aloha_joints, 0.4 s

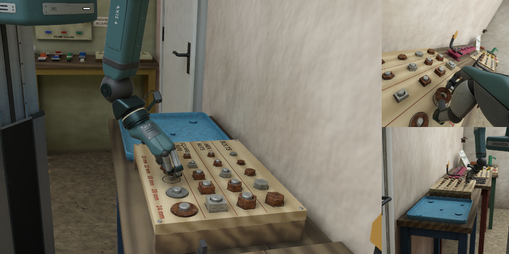R joints 13 76 116 -54 31, 499 -71 91, 22 27 -94, 79 -61 1, 21, tips 17 22 107, 17 70 108, 7 44 67. Torso joints 906. Base. Camera 817 -826 486, -32 89 -32, 93 36 5
[0.228, 1.329, 2.018, -0.942, 0.545, 0.21, 0.017, 0.022, 0.107, 0.017, 0.070, 0.108, 0.007, 0.044, 0.067, 0.906, 0.000, 0.000, 0.000]

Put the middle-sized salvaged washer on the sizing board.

[0.229, 1.377, 1.975, -0.947, 0.544, 0.19, 0.017, 0.022, 0.106, 0.017, 0.067, 0.107, 0.007, 0.043, 0.067, 0.906, 0.000, 0.000, 0.000]
